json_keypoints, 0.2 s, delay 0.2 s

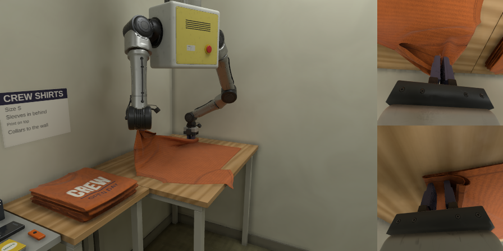R 342 -359 797, 0 0 -100, -94 -35 0, 20. L 203 125 988, -9 -3 -100, -26 97 -1, 5. Base. Camera -979 863 1302, 72 -66 -21, -67 -74 1
{"right": {"points": [342.2, -359.0, 916.9, 360.9, -352.0, 797.0, 323.7, -365.8, 796.9]}, "left": {"points": [213.0, 129.2, 1107.2, 199.5, 137.4, 987.6, 206.0, 113.1, 987.8]}, "base": [0.0, 0.0, 0.000]}

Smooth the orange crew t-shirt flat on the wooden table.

{"right": {"points": [341.4, -359.2, 915.2, 360.1, -352.2, 795.2, 322.7, -366.1, 795.1]}, "left": {"points": [268.5, 152.7, 1099.1, 246.9, 155.9, 980.6, 252.8, 135.3, 980.9]}, "base": [0.0, 0.3, 0.000]}
